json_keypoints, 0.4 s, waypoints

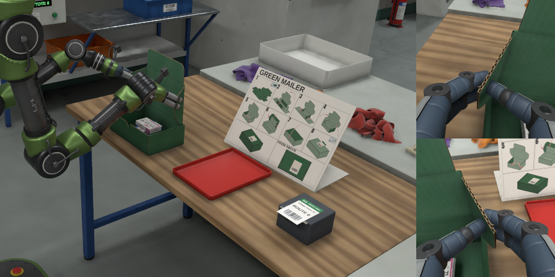R 648 -162 964, 85 -1 -53, -1 -100 0, 0, tips 0 -7 141, 12 4 145, -12 10 145. L 641 100 963, 85 5 -52, 6 -100 0, 0, tips 0 8 141, 12 -3 144, -12 -9 145. Base. Camera -438 -1547 1748, 59 66 -46, 77 -64 7
{"right": {"points": [546.3, -160.2, 1027.7, 648.4, -151.7, 964.4, 648.1, -171.7, 964.4], "thumb": [0.0, -6.9, 141.5], "index": [11.5, 3.9, 145.0], "middle": [-11.5, 10.3, 145.4]}, "left": {"points": [539.1, 94.1, 1025.0, 642.0, 90.1, 962.6, 640.9, 110.1, 962.6], "thumb": [0.0, 8.4, 140.9], "index": [11.5, -2.6, 144.4], "middle": [-11.5, -9.1, 144.8]}, "base": [0.0, 0.0, 0.000]}

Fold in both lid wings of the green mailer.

{"right": {"points": [525.2, -129.8, 1015.6, 630.6, -125.3, 957.4, 629.4, -145.3, 957.3], "thumb": [0.0, 13.9, 129.0], "index": [11.5, -19.3, 131.2], "middle": [-11.5, -9.7, 133.4]}, "left": {"points": [524.0, 59.3, 1021.4, 625.4, 60.5, 956.6, 623.3, 80.3, 956.6], "thumb": [0.0, -11.5, 130.1], "index": [11.5, 18.8, 131.6], "middle": [-11.5, 10.9, 133.9]}, "base": [0.3, 0.7, 0.000]}
